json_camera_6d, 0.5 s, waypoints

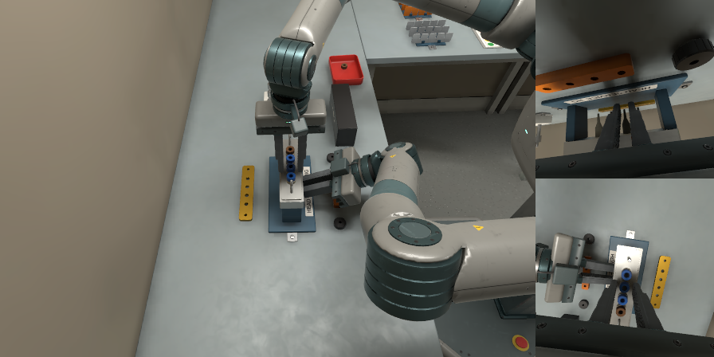R 50 -30 780, 6 61 79, -100 2 5, 31. L 58 28 855, -83 23 51, -15 79 -59, 16. Base. Camera 729, -5 -61 -79
{"right": {"position": [0.050, -0.030, 0.780], "rotation": [-0.015, 0.794, -0.608, -0.998, 0.022, 0.053], "gripper": 0.031}, "left": {"position": [0.058, 0.028, 0.855], "rotation": [0.541, 0.567, 0.620, -0.150, 0.791, -0.593], "gripper": 0.016}, "base": [0.000, 0.000, 0.000]}

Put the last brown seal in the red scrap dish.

{"right": {"position": [0.051, -0.076, 0.786], "rotation": [-0.015, 0.794, -0.608, -0.998, 0.023, 0.054], "gripper": 0.031}, "left": {"position": [0.106, 0.006, 0.868], "rotation": [0.543, 0.567, 0.620, -0.150, 0.792, -0.592], "gripper": 0.016}, "base": [0.000, 0.000, 0.000]}
